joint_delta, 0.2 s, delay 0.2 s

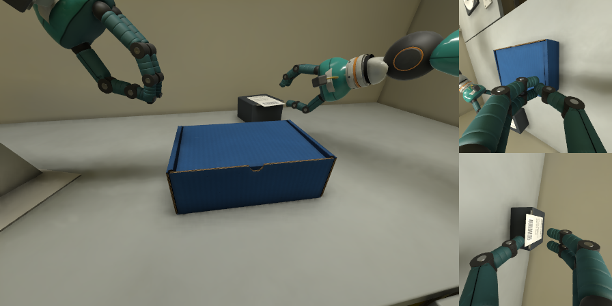R joints 46 66 -42 92 69 -18 4, 649 -278 939, 80 44 -40, 35 19 92, 36, tips 0 -27 145, 12 26 147, -12 26 146. L joints 127 49 -130 91 -7 44 90, 478 46 993, -12 -56 -82, 17 80 -58, 0, tips 0 6 144, 12 -2 146, -12 -3 146. Torso joints 474. Base. Head -11 31. Camera 196 -18 1049, 84 -17 -52, -20 -98 0

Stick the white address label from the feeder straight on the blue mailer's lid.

R498500502500508495492501t500500500i500500500m500500500 Lt500500500i500500500m500500500 B500500500 E501500
